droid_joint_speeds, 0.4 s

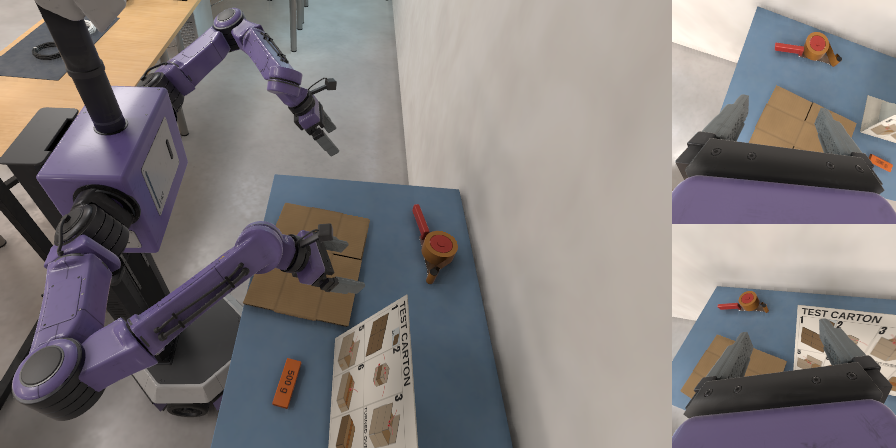R joints 118 80 73 124 54 58 23, 565 -274 382, 79 22 -58, 27 -96 0, 94. L joints 120 50 76 118 50 92 45, 540 163 369, 59 3 -81, 5 -100 0, 94. Torso joints 796. Base. Camera 489 -738 1054, 6 65 -76, 100 -3 6

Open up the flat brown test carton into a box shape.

[0.01, 0.03, 0.00, 0.01, 0.01, 0.00, -0.02, 0.00, 0.00, -0.01, 0.00, 0.00, 0.00, 0.01, 0.01, 0.00, 0.000, 0.027, 0.001, 0.205]
